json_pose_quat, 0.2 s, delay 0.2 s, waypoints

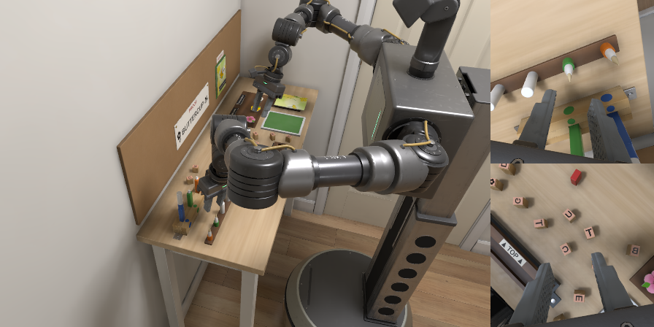R 482 -201 154, 24 29 -93, 77 -64 0, 40. L 545 225 95, 18 -2 -98, 63 77 10, 34. Base. Camera 333 948 923, 12 -74 -66, -98 -19 3
{"right": {"position": [0.482, -0.201, 0.154], "rotation": [0.081, -0.887, -0.419, -0.174], "gripper": 0.040}, "left": {"position": [0.545, 0.225, 0.095], "rotation": [0.089, 0.340, 0.936, 0.022], "gripper": 0.034}, "base": [0.000, 0.000, 0.000]}

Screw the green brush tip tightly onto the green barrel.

{"right": {"rotation": [0.081, -0.887, -0.421, -0.173]}, "left": {"position": [0.538, 0.227, 0.086], "rotation": [0.031, 0.172, 0.985, 0.004]}}
